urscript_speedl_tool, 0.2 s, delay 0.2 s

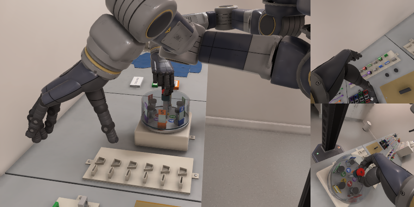R 44 416 953, 0 100 0, 27 0 -96, 21, tips 13 29 124, 24 65 125, 6 65 125, -10 40 59, -21 40 53. L -125 252 397, 0 100 0, 98 0 -18, 96, tips 15 12 123, 21 -106 124, 4 -106 125, -13 -107 122, -28 -104 102. Base. Camera 612, 1 44 90, 100 -1 0

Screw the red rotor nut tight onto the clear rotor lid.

speedl(in_tool([-0.001, -0.002, 0.000, 0.01, -0.03, 1.06]), a=5) # right
rq_move(243) # right
set_thumb([0.003, 0.005, -0.003]) # right
set_index([0.005, 0.003, 0.003]) # right
set_middle([0.000, 0.000, 0.000]) # right
set_ring([0.000, 0.000, 0.000]) # right
set_little([-0.002, 0.004, -0.009]) # right
speedl(in_tool([0.000, 0.000, 0.000, 0.00, 0.00, 0.00]), a=5) # left
rq_move(0) # left
set_thumb([0.000, 0.000, 0.000]) # left
set_index([0.000, 0.000, 0.000]) # left
set_middle([0.000, 0.000, 0.000]) # left
set_ring([0.000, 0.000, 0.000]) # left
set_little([0.000, 0.000, 0.000]) # left
set_base([0.000, 0.000, 0.00])
